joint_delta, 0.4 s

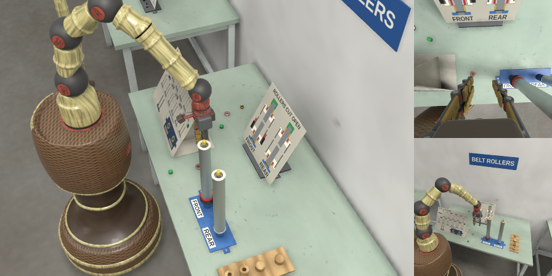R joints 9 10 32 97 0 40 -37, 556 -81 195, 1 0 -100, 48 -88 1, 48. Torso joints 167. Base. Camera 805 -1279 1539, -13 67 -73, 99 16 -3

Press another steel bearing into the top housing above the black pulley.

R464522564537503378532500 B500500500
